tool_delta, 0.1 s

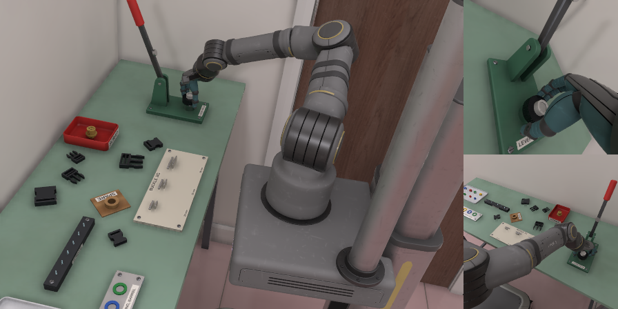R -29 778 1235, 1 100 -1, -46 1 89, 53, tips 12 7 105, 18 72 106, 4 73 106. Base. Camera 827, 7 61 79, 99 -12 0

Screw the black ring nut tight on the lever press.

R499501499499500445499t500500500i500500500m500499500 B500500500
